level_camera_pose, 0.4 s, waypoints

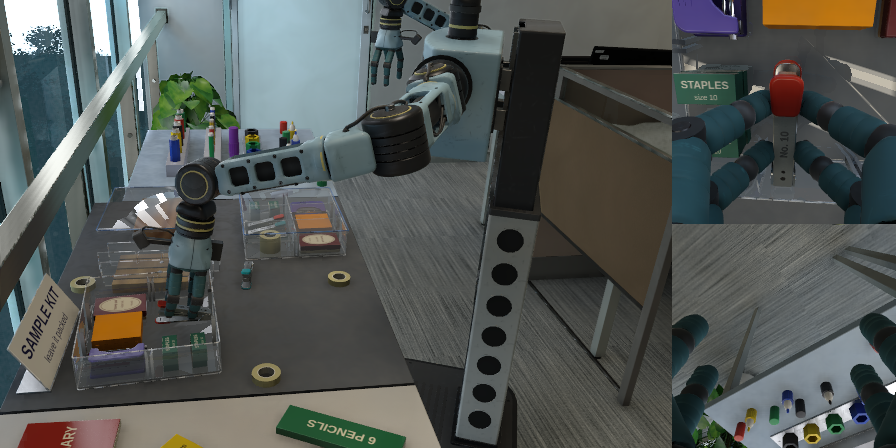R 160 389 1830, 0 100 0, -41 0 -91, 90, tips 19 -53 131, 19 53 131, -19 53 131, -19 -53 131. L -233 584 905, -18 98 -12, -25 7 97, 10, tips 19 14 130, 19 -12 131, -19 -13 131, -19 13 131. Base. Camera 1451, 2 42 91, 100 -4 0
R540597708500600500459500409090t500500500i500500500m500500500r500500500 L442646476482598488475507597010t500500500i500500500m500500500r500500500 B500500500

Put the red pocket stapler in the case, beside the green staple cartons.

Rr500499500 L441648476482598488474507596000t500491497i500514494m500515494r500484493
